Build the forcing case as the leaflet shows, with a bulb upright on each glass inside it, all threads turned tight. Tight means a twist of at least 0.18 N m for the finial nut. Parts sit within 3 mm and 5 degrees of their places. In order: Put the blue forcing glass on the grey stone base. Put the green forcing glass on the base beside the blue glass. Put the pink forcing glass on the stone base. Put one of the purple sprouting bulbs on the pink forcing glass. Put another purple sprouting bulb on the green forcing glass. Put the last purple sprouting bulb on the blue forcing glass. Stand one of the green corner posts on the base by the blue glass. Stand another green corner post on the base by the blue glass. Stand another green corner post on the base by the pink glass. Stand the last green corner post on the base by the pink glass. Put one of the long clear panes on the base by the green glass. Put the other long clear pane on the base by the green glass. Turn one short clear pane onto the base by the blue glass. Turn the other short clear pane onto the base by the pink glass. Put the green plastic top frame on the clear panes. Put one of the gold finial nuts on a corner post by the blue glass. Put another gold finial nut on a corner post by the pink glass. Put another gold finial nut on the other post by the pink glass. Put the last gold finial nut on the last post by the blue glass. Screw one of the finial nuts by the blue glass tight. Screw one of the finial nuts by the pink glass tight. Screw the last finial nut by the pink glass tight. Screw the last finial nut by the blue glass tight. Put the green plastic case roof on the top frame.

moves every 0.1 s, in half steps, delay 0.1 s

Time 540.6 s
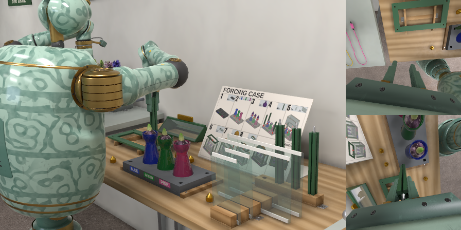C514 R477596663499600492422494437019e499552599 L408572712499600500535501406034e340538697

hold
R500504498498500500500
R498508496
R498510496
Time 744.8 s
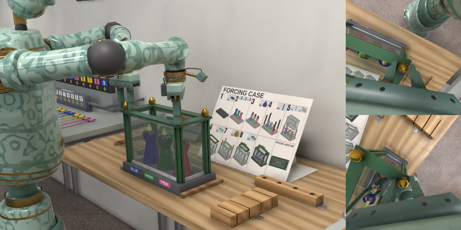C514 R500588586500600500502500400033e458529527 L454589642500600501418499557034e439525713

R498498500500394500500 L498498498500394498500
R498498500500394500500 L498498498500396498500e495470492
R498500500500394500500 L500498500500394500500
R500500500500396500500 L500498500500394500500
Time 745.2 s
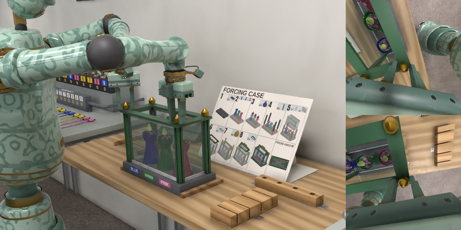C514 R500588586500600500573500432033e458526527 L454589642500600501402500481034e438517711

R500498500500396500500 L498498500500396500500
R500498498500396500500 L498498500500396500500
R498498498500394500500 L498498498502394500500
R498500498500394500500 L500500498502394500500
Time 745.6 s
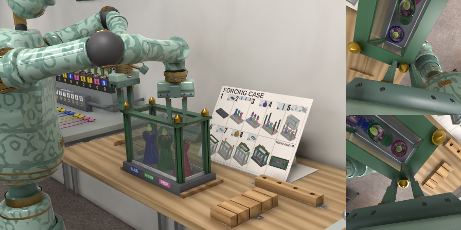C514 R500587586500600500600500503033e457524528 L454589643499600501444500417034e436510708

R498500500500394500500 L500500500500396498500
R500498500500402500500 L498498500500402498500
R500498500500440500500 L498498500500440500500
R500498500500478500500 L498498500500478500500
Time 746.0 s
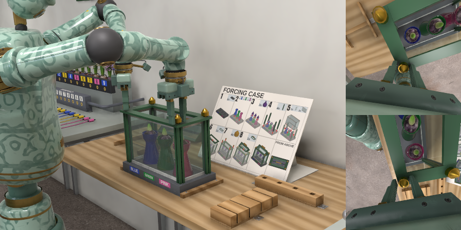C514 R500587586500600500573500568033e457522528 L454589642500600501513501401034e435501704

R500500500500496500500
hold
R498498500500500500485 L500500500500500500485
R498498500
hold
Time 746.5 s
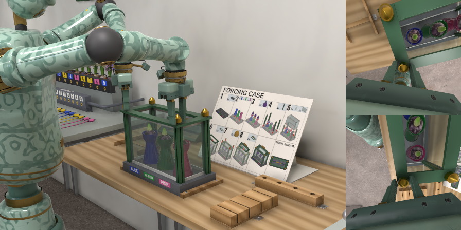C514 R500588586500600500570500572033e457522529 L454589643500600501517501402034e434500703

hold
R498500500500508500500 L498498500500508500500
R498500500500546500493 L498498500500548500492
R498500500500588500500 L498500500500590500500
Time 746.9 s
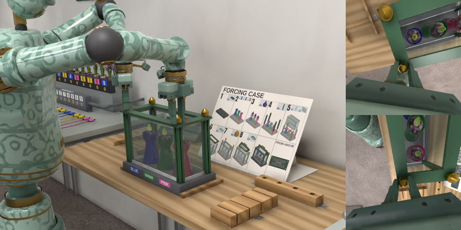C514 R500587586500600500571500570024e457522529 L454589642500600501515501401025e434500703

R498500500500608500500 L498500500500608502500
R498500500500614500500 L498500500500612502500
R500500500500614500500 L498500502498612502500
R500500500500614500500 L498500502498614502500
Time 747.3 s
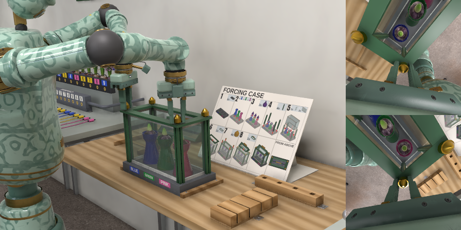C514 R500587586500600500600500505024e457523528 L454589642500600502445501416025e436508707

R498500500498614500500 L500500502500614500500
R498500500498614500500 L500500502500614500500
R498500500500612500500 L500500502500612502500
R500500500500612500500 L498500502500612502500
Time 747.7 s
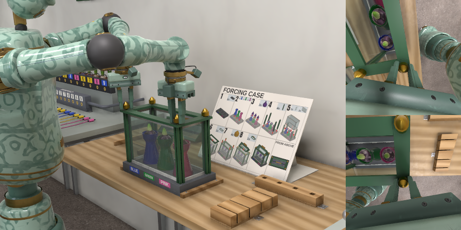C514 R500588586500600500570500429024e458526528 L454589642500600502401500485025e438517711

R500500500500612500500 L500500502500612502500
R498500500500614500500 L500500502500614502500
R498500500500614500500 L500502502500612502500
R498500500500614500500 L500502502500612502500
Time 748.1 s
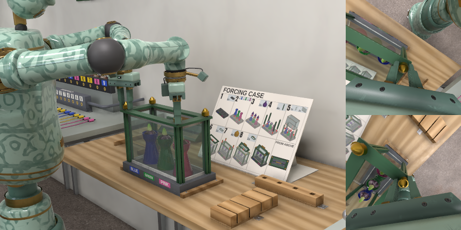C514 R500588586500600500495500400024e458528527 L454589642500600501423499563025e439526712

R498500500500612500500e502522498 L500502502500612502500
R498500500500614500500 L500500502500614502500
R498500500500614500500 L500500502500614502500
R498500500500612500500 L500500502500612500500
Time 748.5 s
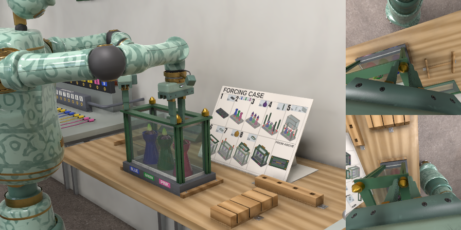C514 R500588586500600500422500438024e458532527 L454589642500600501496499600025e440534713

R498500500500614500500 L500502502500614500500
R498500500500604500500 L500502502500604500500
R498500500500566500500 L500500502500566500500e500530496
R498500500500524500510 L500500502500524500510
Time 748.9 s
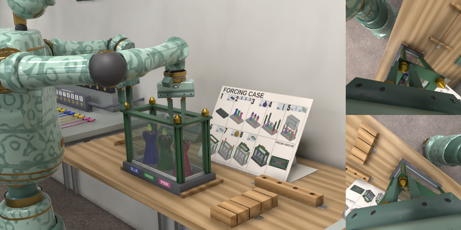C514 R500588586500600500401500514024e458536527 L454589642500600501570499572025e440542713

R498500500500504500509 L500500500500504500509
hold
hold
R500498500500492500500 L498500500500492500500
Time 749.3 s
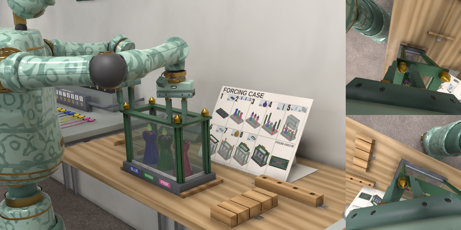C514 R500588586500600500403500525033e458537527 L454589642500600501577500564034e440544713

R500498500500456500500 L498500500500456500500
R498498500500416500500 L500498500502416500500
R498498500500398500500 L500498500502398500500
R500500500500396500500 L498498498500396498500
